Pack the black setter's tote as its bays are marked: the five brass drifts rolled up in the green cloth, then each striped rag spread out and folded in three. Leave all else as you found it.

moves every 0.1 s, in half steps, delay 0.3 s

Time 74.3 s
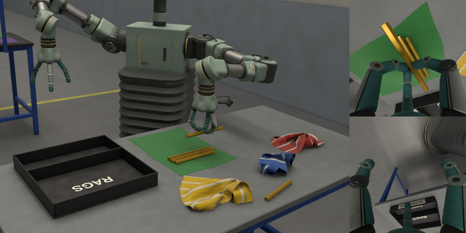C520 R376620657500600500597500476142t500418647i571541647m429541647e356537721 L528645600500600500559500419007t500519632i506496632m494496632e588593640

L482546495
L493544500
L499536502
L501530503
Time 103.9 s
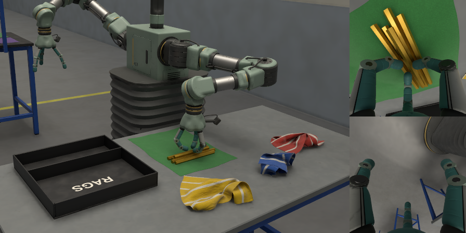C520 R351619730500600500558500419142t500418647i571541647m429541647e376537792 L520659595500600500564500423023t500519632i517490633m483491632e585591620

L526432507t500504500i503498500m497498500
L542446513500504500500t500504500i503498500m497498500
L551456517i503498500m497498500
L557464518500504500500t500504500i504498500m496498500e530488557
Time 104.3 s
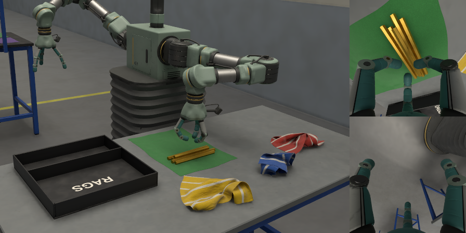C520 R351620730500600500558500419142t500418647i571541647m429541647e376537792 L521650595500600500563500423028t500522632i519489633m481489632e586589621

L560468518500504500500e529490562
L560470518500504500500t500505500i505498500m495497500
L563472517500504500500t500503500i503499500m497498500
L558474517t500505502i505497502m495497502
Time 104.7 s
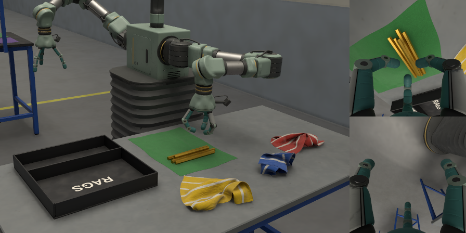C520 R351619730500600500558500419142t500418647i571541647m429541647e376537792 L530642598499600500562500421038t500527632i523486633m476486632e592586632

L552476515501504498500
L540482512i503498502
L526486507m499499501
L516492505
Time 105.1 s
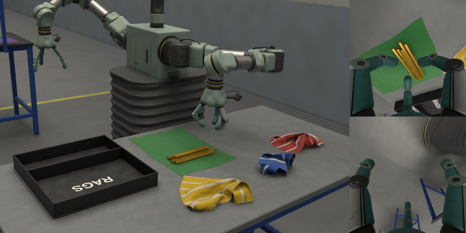C520 R351620730500600500558500419142t500418647i571541647m429541647e376537792 L539639600499600500560500420047t500532633i527484634m472484633e595584640

hold
hold
Lt500501501
hold
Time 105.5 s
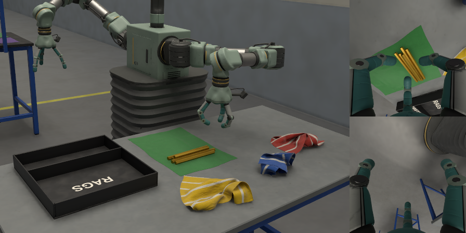C520 R351620730500600500558500419142t500418647i571541647m429541647e376537792 L543637601500600501559500419051t500533634i529483635m471483635e597581645

hold
hold
hold
L500500500
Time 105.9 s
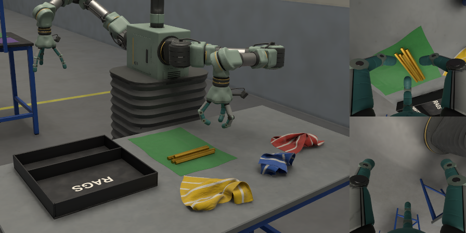C520 R351620730500600500558500419142t500418647i571541647m429541647e376537792 L543637601500600501559500419052t500534635i529483635m471483635e597581646

hold
hold
L502498501
hold
